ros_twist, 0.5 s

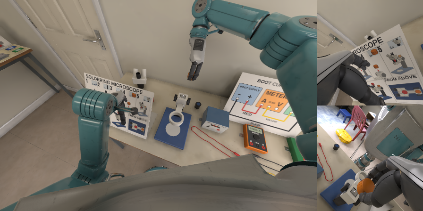R 478 -223 334, 1 0 -100, -92 38 -1, 28, tips 15 24 124, 21 68 125, 4 67 125. L 398 99 243, 0 0 -100, -100 0 0, 96, tips 15 12 123, 21 -106 124, 4 -106 125. Base. Camera 121 -12 647, 56 -9 -82, -16 -99 0

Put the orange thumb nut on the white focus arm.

right_twist: {linear: {x: -0.034, y: 0.045, z: -0.138}, angular: {x: -0.01, y: 0.01, z: 0.66}}
right_gripper: {position: 0.013}
right_thumb: {thumb_x: 0.000, thumb_y: 0.000, thumb_z: 0.000}
right_index: {index_x: 0.000, index_y: 0.000, index_z: 0.000}
right_middle: {middle_x: 0.000, middle_y: 0.000, middle_z: 0.000}
left_twist: {linear: {x: 0.000, y: 0.000, z: 0.000}, angular: {x: 0.00, y: 0.00, z: 0.00}}
left_gripper: {position: 0.096}
left_thumb: {thumb_x: 0.000, thumb_y: 0.000, thumb_z: 0.000}
left_index: {index_x: 0.000, index_y: 0.000, index_z: 0.000}
left_middle: {middle_x: 0.000, middle_y: 0.000, middle_z: 0.000}
cmd_vel: {linear: {x: 0.000, y: 0.000}, angular: {z: 0.000}}
